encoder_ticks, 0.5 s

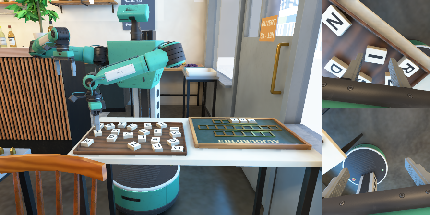R joints 108 70 -84 133 -69 102 -104, 387 -301 254, 0 0 -100, -18 -98 0, 110. L joints 97 14 -109 88 97 -72 21, 594 -6 51, 1 0 -100, -78 -63 -1, 51. Torso joints 567. Base. Camera 1423 530 429, -92 -25 -30, -26 97 -1
3282,2846,1091,3561,1259,3211,866,110,3152,2204,805,3051,3152,1224,2287,51,567,0,0,2048

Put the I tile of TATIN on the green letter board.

3282,2846,1091,3561,1259,3211,865,110,3145,2205,804,3047,3147,1227,2284,51,567,0,0,2048
